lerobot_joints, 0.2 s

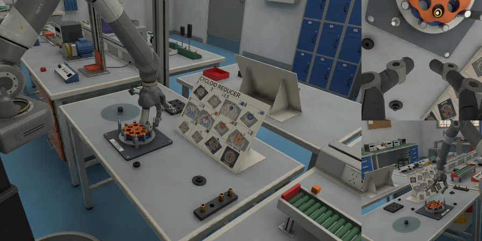R joints 15 35 -21 116 18 35 -64, 478 -264 130, 6 -1 -100, 100 -1 6, 25, tips 0 -25 175, 30 120 161, 0 23 178, -30 124 158. Torso joints 833. Base. Camera -371 -853 722, 77 41 -48, 48 -88 2
{"j1.pos": 15.5, "j2.pos": 34.5, "j3.pos": -20.8, "j4.pos": 116.3, "j5.pos": 17.7, "j6.pos": 35.1, "j7.pos": -63.9, "grip.pos": 16, "thumb_x.pos": 0.0, "thumb_y.pos": -25.0, "thumb_z.pos": 175.5, "index_x.pos": 30.3, "index_y.pos": 120.3, "index_z.pos": 160.9, "middle_x.pos": 0.0, "middle_y.pos": 22.9, "middle_z.pos": 177.9, "ring_x.pos": -30.3, "ring_y.pos": 123.8, "ring_z.pos": 157.9, "t1.pos": 833.1, "forward.pos": 0.0, "left.pos": 0.0, "turn_left.pos": 0.0}

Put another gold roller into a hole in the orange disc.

{"j1.pos": 24.9, "j2.pos": 35.8, "j3.pos": -18.8, "j4.pos": 113.1, "j5.pos": 15.8, "j6.pos": 37.1, "j7.pos": -75.4, "grip.pos": 16, "thumb_x.pos": 0.0, "thumb_y.pos": -25.2, "thumb_z.pos": 175.4, "index_x.pos": 30.3, "index_y.pos": 123.4, "index_z.pos": 157.8, "middle_x.pos": 0.0, "middle_y.pos": 23.4, "middle_z.pos": 177.8, "ring_x.pos": -30.3, "ring_y.pos": 124.5, "ring_z.pos": 157.7, "t1.pos": 832.9, "forward.pos": 0.0, "left.pos": 0.0, "turn_left.pos": 0.0}
